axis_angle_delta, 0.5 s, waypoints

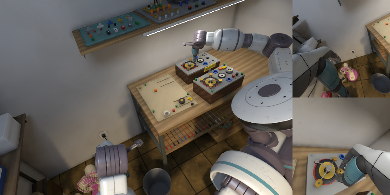R 780 -507 190, 2 1 -100, 54 -84 0, 8, tips 23 38 153, 24 78 155, 9 56 78. L 513 456 293, 0 0 -100, -100 0 0, 119, tips 21 14 152, 30 -130 154, 6 -130 154. Base. Camera 130 503 944, 59 -42 -69, -69 -71 -16

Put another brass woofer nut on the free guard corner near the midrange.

right position: -1.6 -1.8 -2.9; rotation: -0.02 0.14 -0.99 6.2; gripper: 0.0; thumb: 0.0 0.7 -0.2; index: 0.1 -0.6 -0.1; middle: 0.0 0.0 0.0
left position: 0.0 0.0 0.0
base: 0.0 0.0 0.0
